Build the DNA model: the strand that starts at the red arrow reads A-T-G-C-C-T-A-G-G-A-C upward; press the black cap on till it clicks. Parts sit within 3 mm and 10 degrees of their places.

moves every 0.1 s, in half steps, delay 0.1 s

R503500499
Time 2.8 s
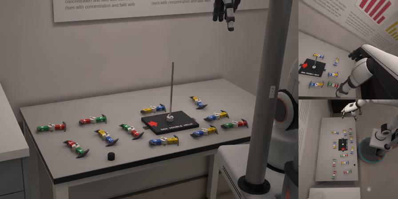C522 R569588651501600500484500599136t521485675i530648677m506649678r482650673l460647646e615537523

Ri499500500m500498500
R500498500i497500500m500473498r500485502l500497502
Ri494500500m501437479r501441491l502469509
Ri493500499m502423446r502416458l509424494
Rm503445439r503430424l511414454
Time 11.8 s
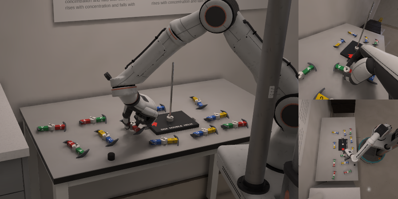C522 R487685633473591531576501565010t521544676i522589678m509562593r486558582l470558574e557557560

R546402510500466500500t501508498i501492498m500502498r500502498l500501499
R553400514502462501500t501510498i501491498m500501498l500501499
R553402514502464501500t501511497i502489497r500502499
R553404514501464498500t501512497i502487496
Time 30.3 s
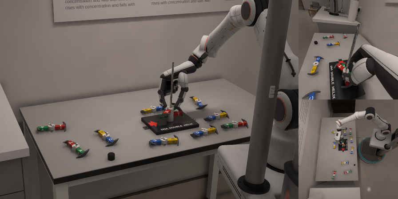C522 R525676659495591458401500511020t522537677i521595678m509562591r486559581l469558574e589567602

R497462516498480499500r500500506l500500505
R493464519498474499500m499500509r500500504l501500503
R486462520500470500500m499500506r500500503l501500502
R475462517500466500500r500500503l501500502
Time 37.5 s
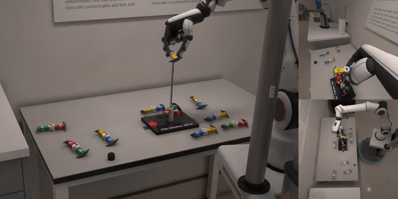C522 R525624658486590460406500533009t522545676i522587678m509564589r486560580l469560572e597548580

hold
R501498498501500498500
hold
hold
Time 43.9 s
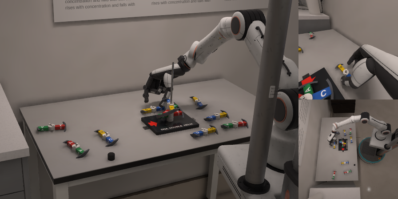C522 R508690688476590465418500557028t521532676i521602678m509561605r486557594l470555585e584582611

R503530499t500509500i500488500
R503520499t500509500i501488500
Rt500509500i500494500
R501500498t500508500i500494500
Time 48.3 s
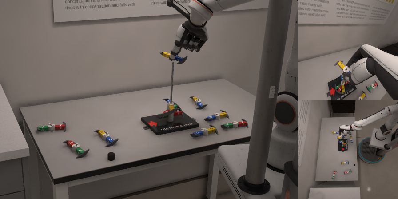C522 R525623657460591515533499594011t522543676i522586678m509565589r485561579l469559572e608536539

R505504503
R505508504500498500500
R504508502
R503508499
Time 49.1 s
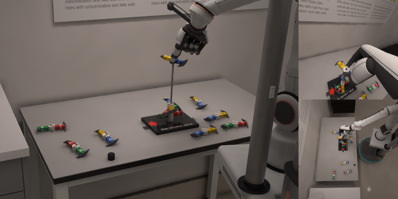C522 R526627658460591514531499595011t522543676i522586678m509565589r485561579l469559572e607536541

R503508499
hold
hold
R503518499
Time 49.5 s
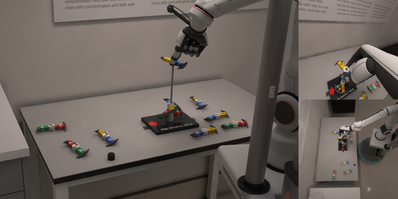C522 R526629658460591514532500595011t522543676i522586678m509565589r485561579l469559572e607536541

R503540499t500507498m500499501
R503560499500502500500t499508498
R503574499t499510498i501491498
R502582501t500512497i502490497
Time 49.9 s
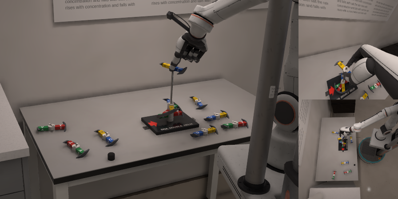C522 R526639658460591514532499595010t522543676i522586678m510564589r485561579l469559572e603536545

R503588499t501513497i502488497
R504588500t501515496i502486496
R503586499t502516495i502485495
R503574499
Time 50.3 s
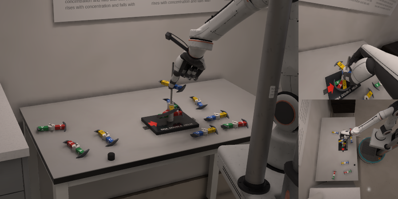C522 R525658658460591513532500595009t521543676i522585678m510564589r485561579l469559572e596538554

R503556499m500501500
R504538500t501516496
R503524499
R503514499
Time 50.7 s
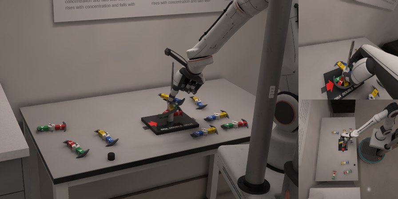C522 R525670657460591513532500595010t521543676i523585678m510564589r485561579l469559572e592540560

R503508499t502514496i502488496
Rt501509498i500493498m500500499
Rt501508498i500494498
Rt501510498i501492498
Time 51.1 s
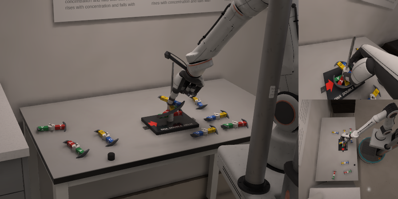C522 R525671657460591513532500595010t522543676i522585678m510564588r485561579l469559572e591541560

Rt501512497i501490497
Rt501510498i501492498
Rt500503499i500497499
R504498500t500499500i500501500
Rt500498500i500502500
R503496499t500498500i500502500
R503488499t500498500i500503500
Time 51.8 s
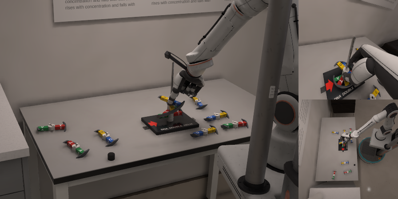C522 R526671657460591513532500595013t522541676i522587678m510564588r485561579l469559572e591541560

R503476497502502501500t500495500i499507500m500499503r500499502l500499502
R511464494t500490500i499513500m500496506r500500505
R519456491500504500500t500485500i499516500m500499507r500499506l501497507
R534446494498508499500t500487500i500515500m499501508r501495507l501499504
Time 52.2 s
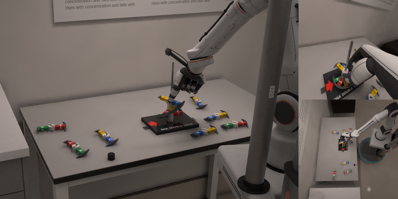C522 R527666657460590515533499594025t521533676i521597678m510562593r485561583l468558574e595539555

R547444500498512499500t500493500m499500509r500497508l501498507
R562456522500516500500m499500508l501499506
R572476549500520500500m500499506r500501504
R567502573498520499500r500500503
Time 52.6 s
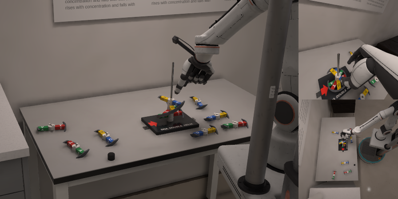C522 R540655662462590520545499589041t521523676i521609678m509562604r486558592l469556583e601537550

R556526588498520499500l501500501
R547542593500520500500
R541546592503520499500
R536552589503520499500
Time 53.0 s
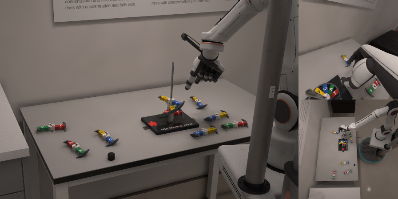C522 R549662680465591522555501583040t521524676i521609678m509562605r486557594l470556584e595541566

R534556588503522499500
R532558588503522499500
R528558583503522499500
R525558575503520499500
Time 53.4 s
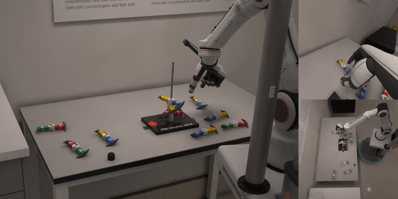C522 R557676702469591528569501573040t521524676i521609678m509562605r486557594l470556584e590552585

R517550559503514499500
R514538537503510499500
R508528521
R503516508503504499500
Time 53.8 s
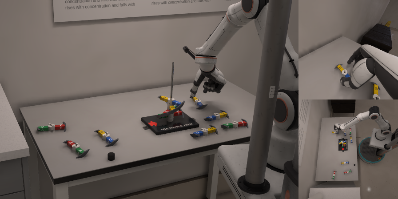C522 R560685711472591530574501568040t521524677i521609678m509562605r486557594l470556584e587560594

hold
hold
hold
hold
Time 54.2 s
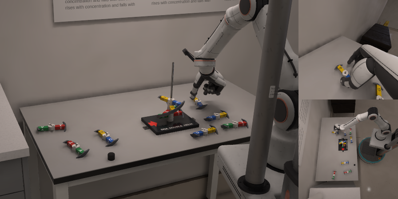C522 R560686712472591531574500567040t521524677i521609678m509562605r486557594l470556584e586561595

hold
R499508497t500504500i500497500
R497518497t500509500i500492500
R499528497501500503500t500513500i500488500
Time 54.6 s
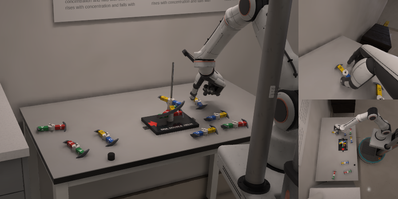C522 R559688711472591531574500567035t522527677i521606678m509562605r486557594l470556584e586562596

R501532498t500512500i500488500
R503528497500500500500t500510500i500488500
R501516498t500510500i501488500
R501506498t500510500i501488500
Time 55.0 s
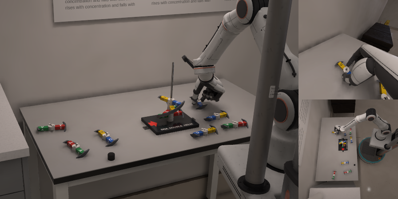C522 R559694711472591531574500567013t521541677i522591678m509562605r486557594l470556584e585564598

Rt500508500i500494500
Rt500500499i500497499
Rt501506497i501491496m500500497r500500497l500500498
Rt501512496i502485495m500499495r500500496l501500496
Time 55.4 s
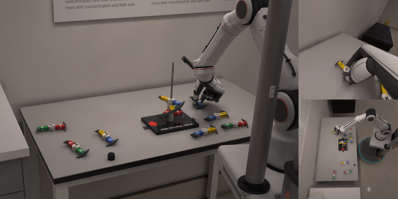C522 R559695711472591531574500567009t521543676i522586678m509562604r486557592l470556583e585565598

Rt502516495i502486495m500500495r500500496
R501494498i502486496m500500495r500500496l501501496
R501482498500498500500t502516496m500500495r500500496l501501496
R498464495500496500500r500501496
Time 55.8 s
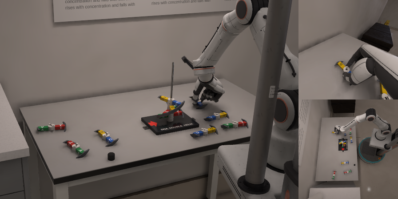C522 R559692711472591531574500568008t521544676i522586678m509562597r486557587l470557578e585564598

R494440489500492500500m500500496r500501496l500501497
R488424479500486500500m500500496r500501496l500501497
R481410469500478500500
R476402462500472500500m500500496r499501496l500501497
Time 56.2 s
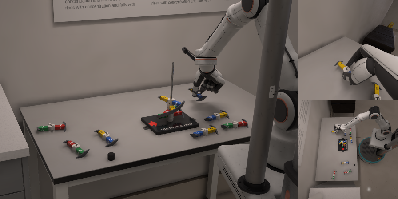C522 R556678707469591528567500575008t521545676i522586678m509562593r486558583l470558575e589555588

R472402456499468502500
R470406451499466502500m500501497r499502498l500501498
R469408448499468502500
R470418446499470502500m500502499r500502499
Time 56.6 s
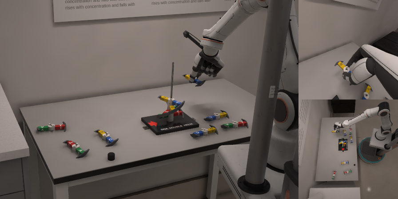C522 R549657696463591521548499588008t521545676i522586678m509563590r485560580l469559572e595544572

R472424447499470502500
R472426447498470499500
R471428444498470499500
R471432443499470502500
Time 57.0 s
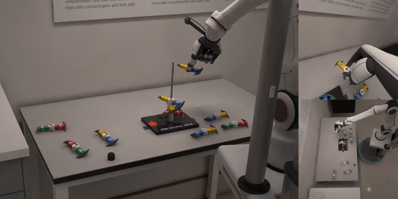C522 R543641685460591513528499596009t522545676i522586678m509564589r486561580l469559572e601539558

R471436443499470502500
R470436442499468502500
R468438441497466501500
R463446441497464501500
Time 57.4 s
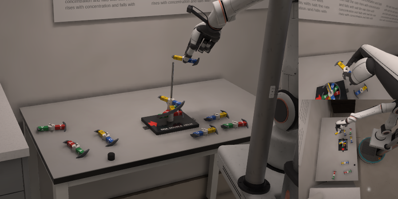C522 R537628672459591504506499600009t522545676i522586678m509564589r486561580l469559572e606536547

R458458443498460504500
R458472452498462504500
R460486462499468502500
R467498471499474502500
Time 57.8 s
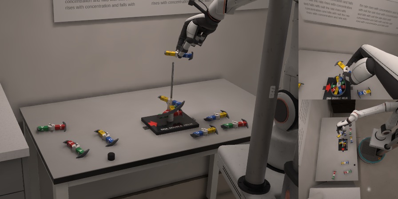C522 R527622660460591492478499597009t522545676i522586678m509564589r486561580l469559572e607536543

R478506481497482501500
R489506490497490501500
hold
R501500498
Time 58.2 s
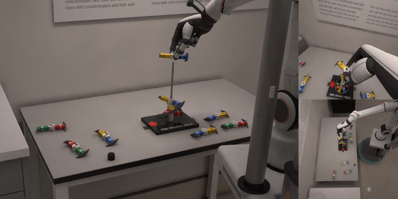C522 R525623658460591488471500596009t522545676i522586678m509564589r486561580l469559572e606536545

R503500499499500502500
hold
hold
hold
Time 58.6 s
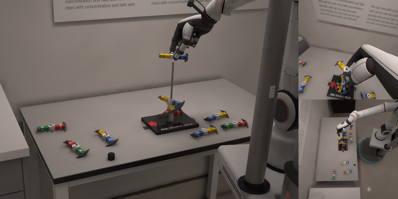C522 R525623658460591488471500596009t522545676i522586678m509564589r486561580l469559572e606536545

R503502499
R503506499500504500500
R503508499
R501508498
R503510499
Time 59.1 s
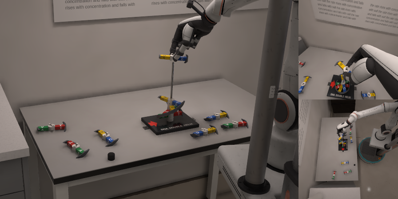C522 R525625658459591488473500596009t522545676i522586678m509564589r486561580l469559572e606536545

R503510499
R503510499
R503510499
R503508499
